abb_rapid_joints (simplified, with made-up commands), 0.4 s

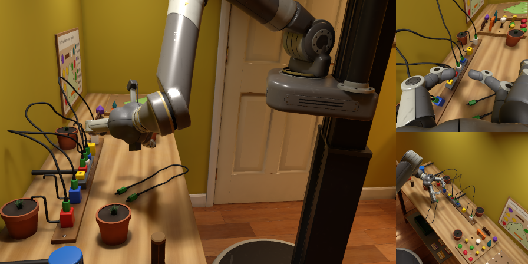R joints -32 59 33 99 121 -109 112, 561 319 166, 73 -52 -45, -66 -71 -23, 26, tips 0 -26 158, 30 124 157, 0 24 160, -30 124 158. Torso joints 831. Camera 190 1060 481, 17 -92 -35, -98 -20 6
MoveAbsJ [-31.9,59.3,32.9,99.0,121.1,-108.9,112.1], v10, fine, tool0;
g_MoveTo 26.2;
Set_thumb [0.0,-25.6,157.6];
Set_index [30.3,124.5,156.8];
Set_middle [0.0,23.9,159.8];
Set_ring [-30.3,123.6,158.0];
Set_torso [831.1];

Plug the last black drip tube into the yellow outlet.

MoveAbsJ [-22.2,55.5,40.8,97.4,126.3,-94.0,114.9], v100, fine, tool0;
g_MoveTo 26.4;
Set_thumb [0.0,-25.5,157.6];
Set_index [30.3,124.2,157.3];
Set_middle [0.0,24.1,160.0];
Set_ring [-30.3,125.1,157.3];
